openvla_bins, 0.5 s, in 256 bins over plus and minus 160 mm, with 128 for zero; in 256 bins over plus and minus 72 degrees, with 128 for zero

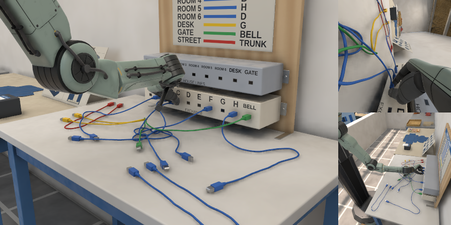R 15 -43 1212, 49 42 77, -71 -32 63, 0, tips 22 45 148, 22 72 150, 8 54 76, -14 51 67. Base. Camera 366, -2 -96 -27

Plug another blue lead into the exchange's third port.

125 128 126 128 130 129 0 128 128 128 128 128 128 128 128 128 128 128 128 128 128 128
